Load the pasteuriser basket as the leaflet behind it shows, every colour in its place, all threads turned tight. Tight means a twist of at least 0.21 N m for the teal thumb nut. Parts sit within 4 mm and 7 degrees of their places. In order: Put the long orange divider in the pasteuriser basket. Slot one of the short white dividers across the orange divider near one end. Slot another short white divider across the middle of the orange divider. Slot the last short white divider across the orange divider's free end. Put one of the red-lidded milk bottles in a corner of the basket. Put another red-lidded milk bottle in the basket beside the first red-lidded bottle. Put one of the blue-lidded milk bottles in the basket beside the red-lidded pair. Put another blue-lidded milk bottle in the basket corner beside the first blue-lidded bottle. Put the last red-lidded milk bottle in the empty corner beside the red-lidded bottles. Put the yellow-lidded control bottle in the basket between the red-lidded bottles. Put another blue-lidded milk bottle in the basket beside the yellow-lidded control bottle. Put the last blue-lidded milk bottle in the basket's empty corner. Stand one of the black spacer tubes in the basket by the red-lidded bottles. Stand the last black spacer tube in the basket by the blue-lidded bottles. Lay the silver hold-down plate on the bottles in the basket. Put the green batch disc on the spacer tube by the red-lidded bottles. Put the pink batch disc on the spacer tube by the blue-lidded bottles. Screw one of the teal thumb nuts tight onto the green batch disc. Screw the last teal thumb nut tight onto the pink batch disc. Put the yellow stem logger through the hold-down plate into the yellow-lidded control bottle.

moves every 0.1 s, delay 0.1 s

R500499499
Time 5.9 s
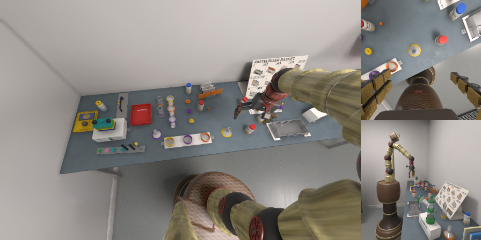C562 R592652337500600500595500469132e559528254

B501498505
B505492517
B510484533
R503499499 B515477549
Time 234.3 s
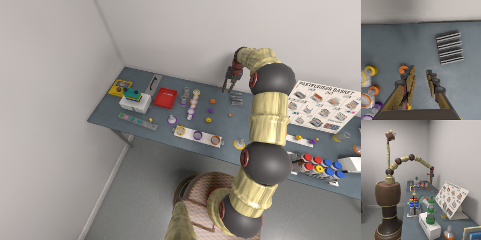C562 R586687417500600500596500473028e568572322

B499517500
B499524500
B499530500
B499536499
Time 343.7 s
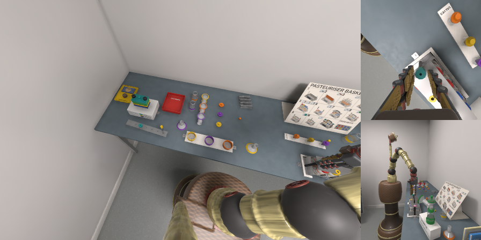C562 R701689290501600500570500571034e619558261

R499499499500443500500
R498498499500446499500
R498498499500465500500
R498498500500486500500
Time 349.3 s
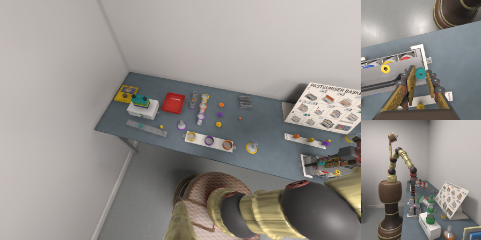C562 R701690290500600501409500541026e619558261

hold
hold
hold
hold
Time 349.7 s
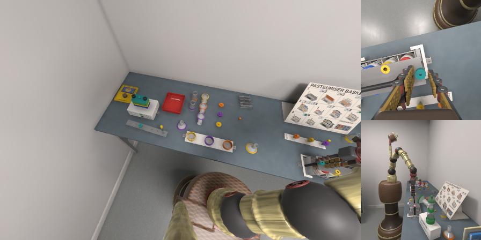C562 R701690290500600501409500541034e620558261

hold
R499486499
R496473500500500500506
R483463503500498500500
R467466507500494500500
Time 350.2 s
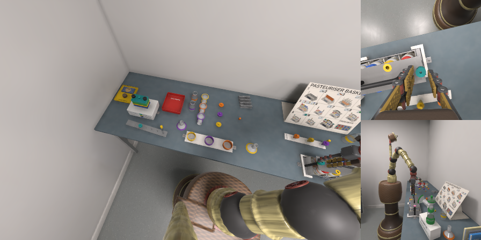C562 R700683290500600501409500541034e615554260

R453477511500491500500
R445489514500490500500
R441497514499489501500
R442497514500489501500
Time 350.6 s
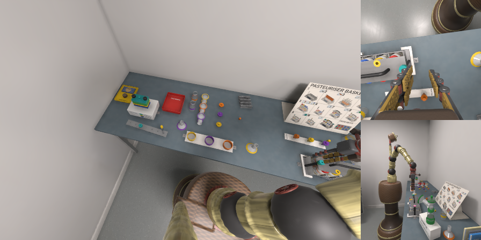C562 R684676294501600501405501531040e604546260

R442497514500489501500
R441497514500489501500
R440497514500489501500
R441497514500489501500
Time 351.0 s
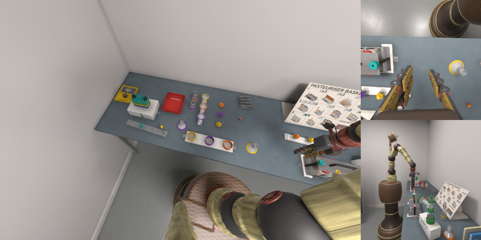C562 R661675300501600500401501516040e589540259

R441497514500489501500
R441497515501490501500
R441497514501490501500
R441497514500489501500
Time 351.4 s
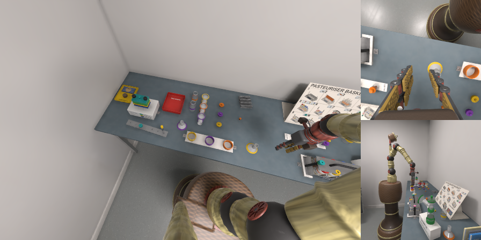C562 R637674306501600500400501501040e576536256

R441497514500489501500
R442497515500489502500
R442497514501489502500
R442497514501489501500
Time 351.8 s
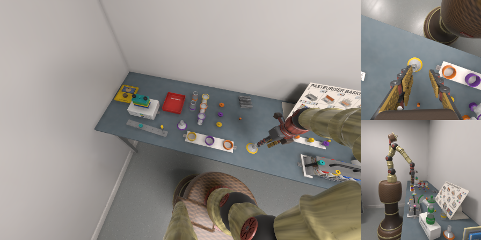C562 R614673312501600500401501486040e565533253

R442497514500489501500
R442497515500489502500
R442497515501489502500
R442497514501489502500
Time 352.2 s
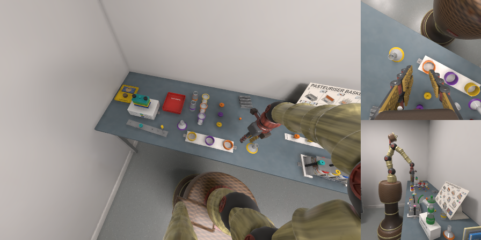C562 R591673319502600500404501471040e558532249

R443496514500489502500
R443496515500489502500
R442497515500489502500
R442497515501489502500
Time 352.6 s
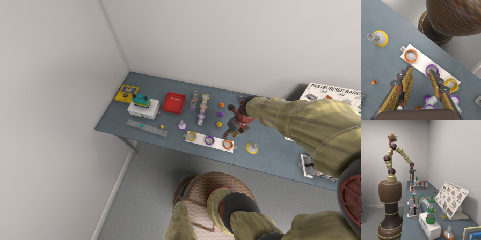C562 R567672324501600499410501456040e554532249

R442497515501489502500
R443497514500489501500
R443497514500489501500
R442497515500489502500
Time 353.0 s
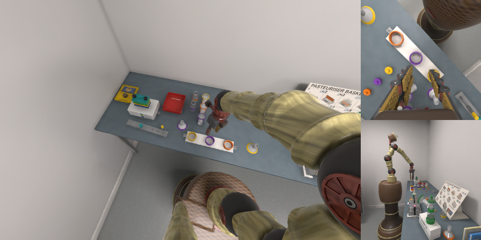C562 R544671330502600500418501442040e551532253

R442497515500490502500
R442496515500490502500
R442496515501489502500
R442496515501489502500
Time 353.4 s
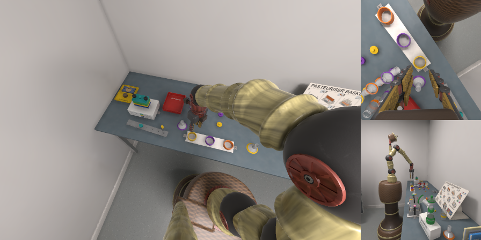C562 R520670336502600499428501431040e545533260

R442497514500489502500
R442497514500489501500
R442497515500489501500
R442496515500489501500
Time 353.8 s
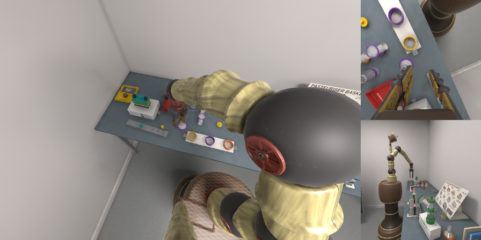C562 R497670342501600500439501420040e535536269

R442497515500489502500
R442497514500489502500
R442497515500489501500
R442496515501489501500
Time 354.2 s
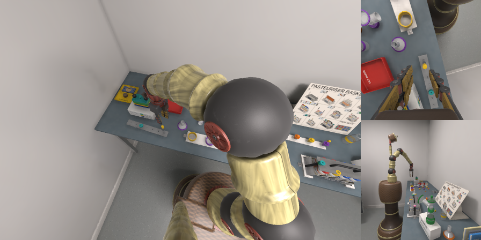C562 R473669348501600499453500412040e524541277

R442497514501489501500
R442498514500489501500
R443501514500490501500
R446508514500490502500
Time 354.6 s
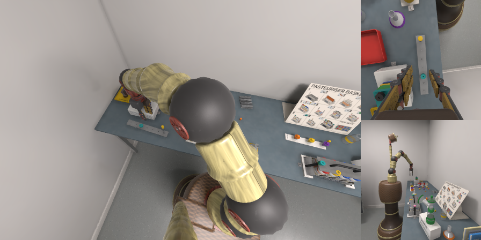C562 R450668354502600500467500406040e511549284

R458524510501492502500
R472541506501494501500
R487553502
R496556501
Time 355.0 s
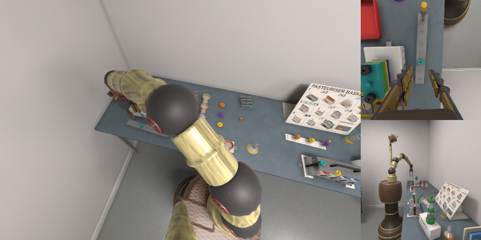C562 R432678358501600500478500402040e499560291

R502554499
R503548499
R502536499
R501524499
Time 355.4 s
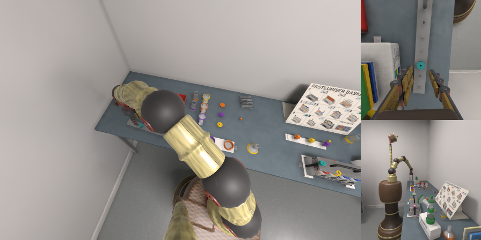C562 R431700359501600500479500402040e493571296

R500511499
hold
hold
hold
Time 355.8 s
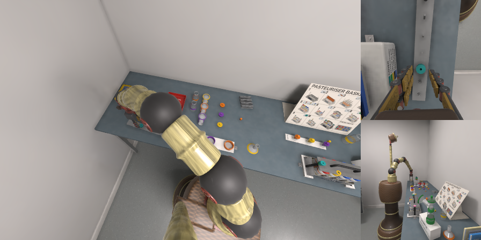C562 R431707359501600500479500402040e492574298

hold
hold
R502498498
R503498498
hold
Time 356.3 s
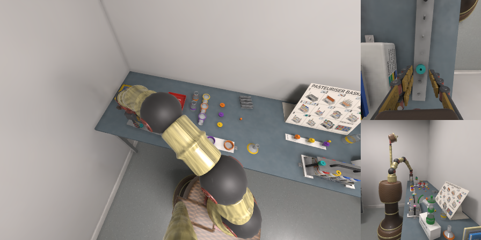C562 R431707359500600500479500402040e492574298

hold
hold
R501507498
R501515498500500501482
R502519498
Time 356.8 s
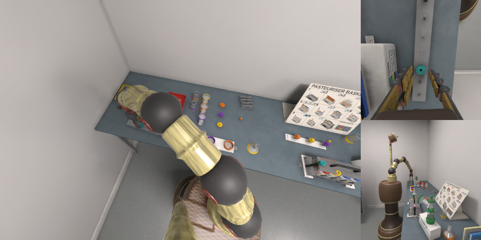C562 R431707359500600500479500402040e492575298

R501514499500500500500
R501507499
hold
hold
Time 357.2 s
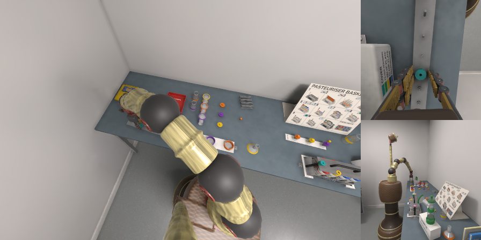C562 R432714358500600500479500402034e490578300

hold
hold
R500498499500500500495
hold
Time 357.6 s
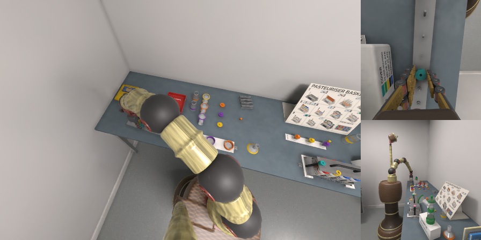C562 R432714359500600500479500402026e490578300

hold
hold
R501486499
R501472499
R501455499
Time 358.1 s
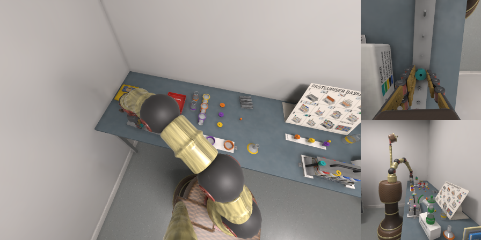C562 R432712358500600500479500402026e492576298

R502446498
R501440499
R501439499
R502440498
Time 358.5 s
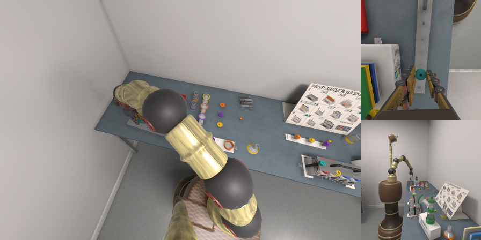C562 R432693359500600500479500402026e495567295

R508443497499499500500
R523454493500497500500
R540468489500495500500
R552483486500494500500
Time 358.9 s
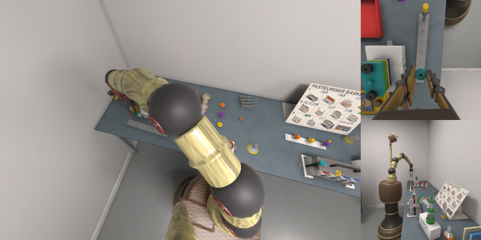C562 R436671358500600500481500402026e503556289

R556492484499493499500
R557499484499493499500
R556500484500493499500
R556501484500492499500
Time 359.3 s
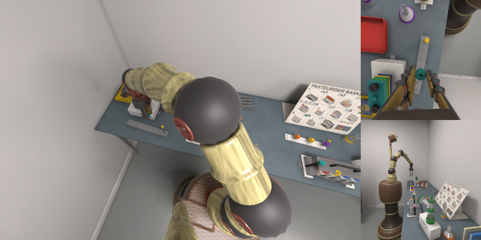C562 R457667352499600500490500401026e516546281

R557500484500492499500
R557500484500493499500
R557500484500493499500
R557499485500493499500
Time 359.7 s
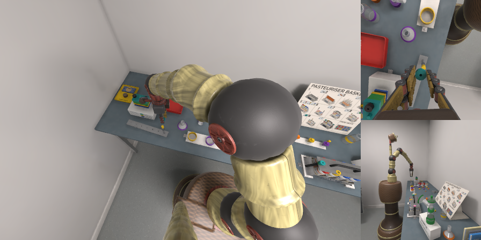C562 R480668346499600500500500400026e529539274

R557499484499493499500
R557500484500493499500
R557500484500492499500
R557500484500492499500
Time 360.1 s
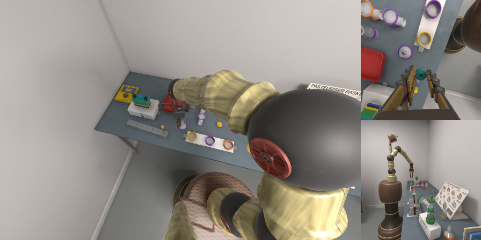C562 R502669341499600500510500401026e539535265

R557500484500493498500
R557500485500493498500
R557500485500493499500
R557500485500493499500
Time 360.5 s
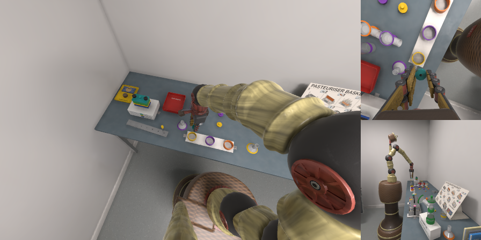C562 R525669335499600500521500402026e547533257

R557500484500492499500
R557499485500492498500
R557500485500493498500
R557500485499493498500
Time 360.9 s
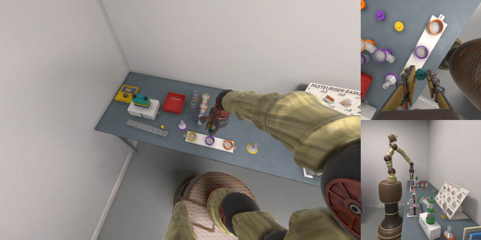C562 R548670329498600500531501405026e552532250

R557500485499493499500
R557500485500493499500
R558500485500493498500
R558500485500492498500
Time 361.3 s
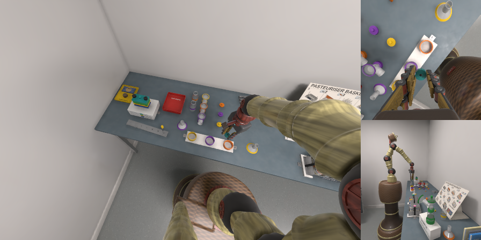C562 R571671323498600500540501409026e555531247

R558500485500492498500
R558500485500493498500
R558499485500493498500
R558500485499493499500
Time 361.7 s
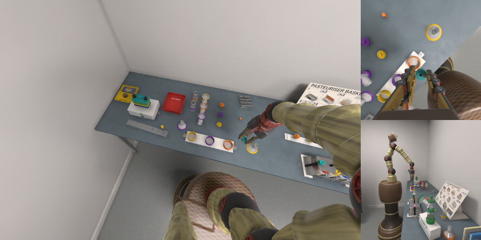C562 R594671317499600501550501413026e558532248

R558500485499493499500
R558500485499493498500
R558500485500492498500
R557500485500492499500
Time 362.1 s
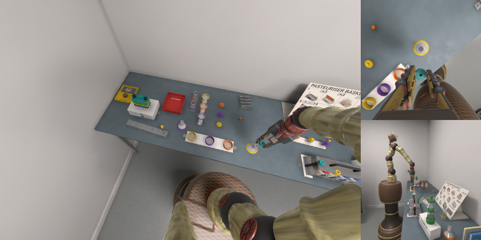C562 R617672311499600500558501419026e566533252

R558500485500493499500
R558500485499493498500
R558500485499493498500
R557499486500492499500
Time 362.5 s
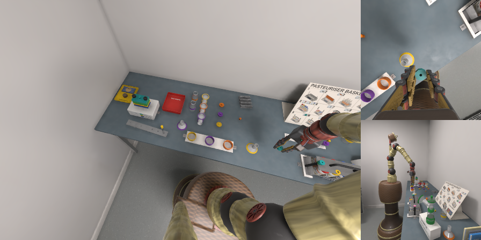C562 R640673305499600500567501425026e577535256

R557499486500493499500
R557500485500493498500
R557500485500493498500
R557499485500492499500
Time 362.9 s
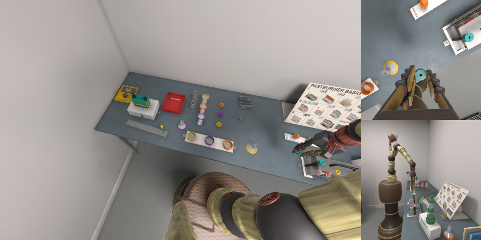C562 R663673299499600500574501433026e590540258

R557500486500492499500
R557500486499493499500
R556500485499493499500
R556499485500493498500
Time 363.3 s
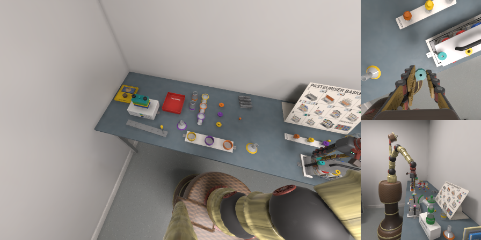C562 R686674293498600500581501441026e605547259

R556500486501493498500
R556499486500493499500
R556500485500493499500
R556500485500493499500
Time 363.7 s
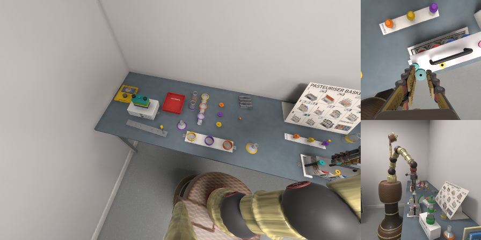C562 R708674287499600500586501450026e620556259

R552500486500493498500
R533499491
R511498496500498499500
hold
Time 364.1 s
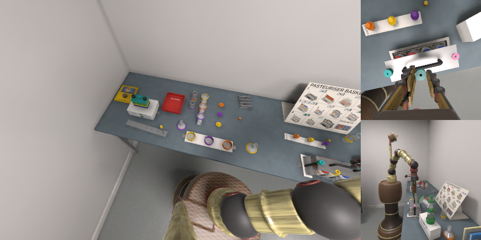C562 R728675282499600500590501457026e632568258

R497496501500500499500
R502499499
R523500494500497500500
R543500488500494500500
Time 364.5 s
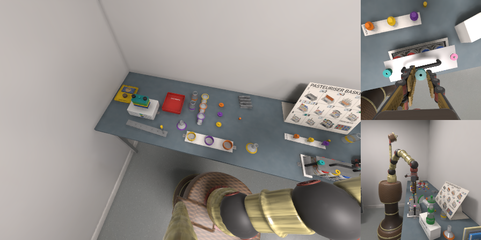C562 R729674282500600500591500458026e633568258

R553502485500493500500
R552503486500494499500
R540510488500495499500
R528520491500496499500
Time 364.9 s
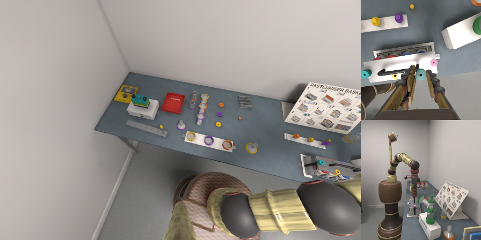C562 R748676278499600500594501466026e646586257

R514525495
R505521498
R499511499
R497503499
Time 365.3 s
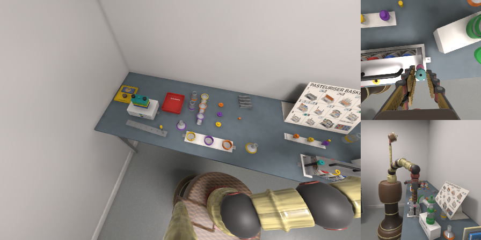C562 R756685275499600500595501469026e653600256

hold
hold
R498499499
hold
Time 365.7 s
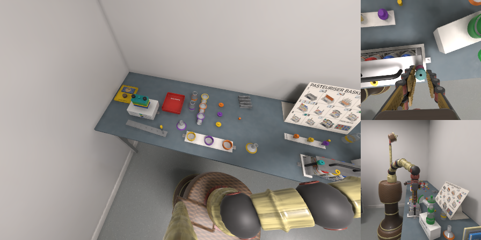C562 R756686275500600500595500469026e654601256

R497498499
R495497499
hold
hold
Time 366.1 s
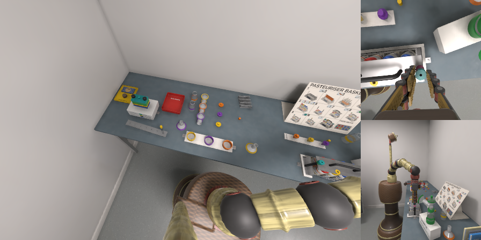C562 R756687275500600500595500469026e653600256

R497499500500499500500
hold
hold
R497499499
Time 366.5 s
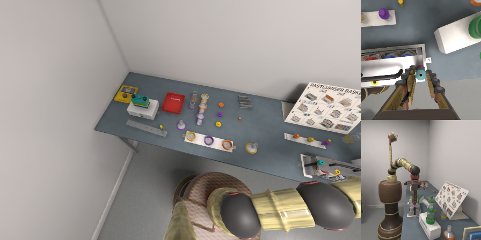C562 R756687275500600500595500470026e653600256

R497500500
R498501501501500499500
R498501501
R498502500
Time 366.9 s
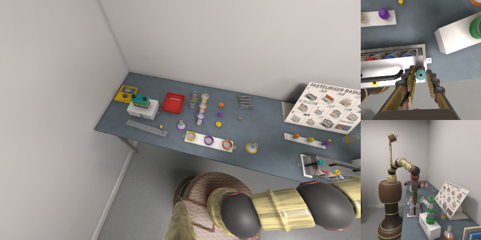C562 R756687276500600500595500470026e653599256

R498502499
R498503499
R498504499
R497504499
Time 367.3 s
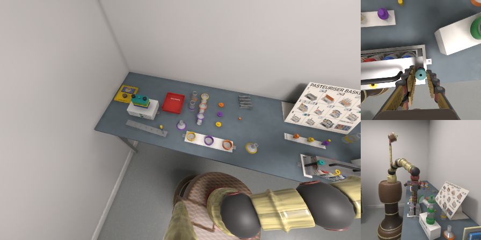C562 R756689276500600500595500470026e653600256

R497503499
R497498499
hold
hold
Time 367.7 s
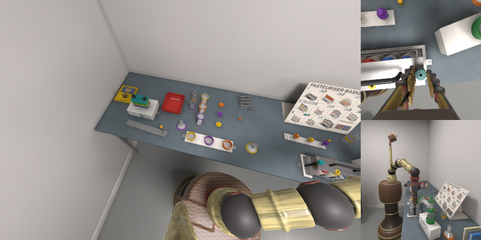C562 R756690276501600500595500470025e653600256

hold
hold
hold
R497498499500521500504
R497498499500543500500
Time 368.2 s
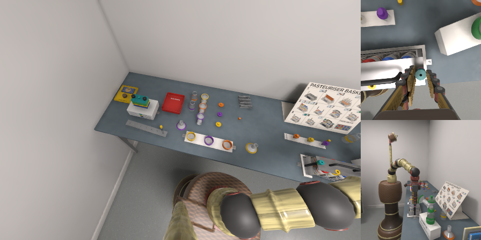C562 R756690276501600500595500470025e653600256

R497498499500555500500
R497498499500556500500
R497498499500556500500
R497498500500554500500
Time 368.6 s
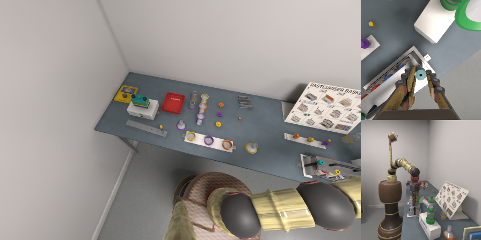C562 R755690276501600500556500417025e653599256

R497498500500542500500
R497498500501528500500
R497498500501521500500
R497498500500519500500
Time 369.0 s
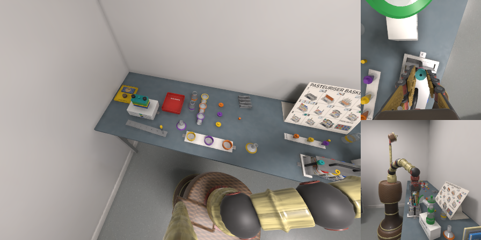C562 R755690276501600500500500400025e653599257

R497498500500519500500
R497498500501521500500
R497498500501533500500
R497498500501544501500
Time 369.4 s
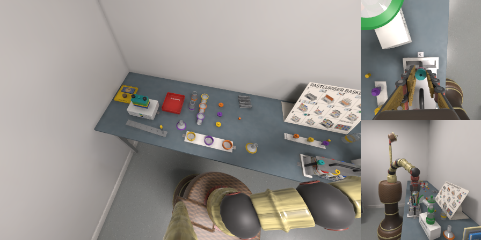C562 R755690276501600500473500404025e653599257

R497498500501540500500
R497497500500528500500
R497497500500521500500
R497497500501519500500
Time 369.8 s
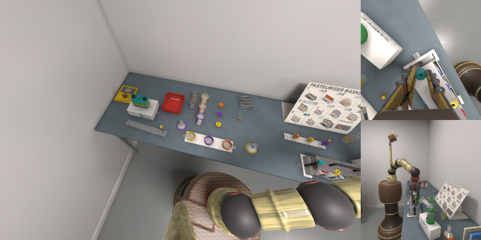C562 R755690276501600500429500430025e653599257

R497497500501519500500
R497497500500521500500
R498497500500533500500
R498497500501546500500
